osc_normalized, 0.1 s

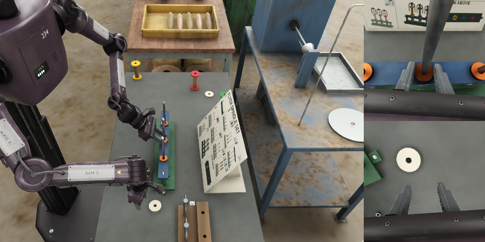R 496 -156 72, 0 0 -100, -1 -100 0, 45. L 487 147 109, 71 14 -69, 20 -98 0, 32. Base. Camera 789 -678 1124, -18 67 -72, 96 27 2

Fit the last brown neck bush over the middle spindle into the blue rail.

[0.000, 0.000, 0.000, 0.000, 0.000, 0.000, 0.18, 0.000, 0.000, 0.000, 0.000, 0.000, 0.000, 0.59, 0.000, 0.000, 0.000]
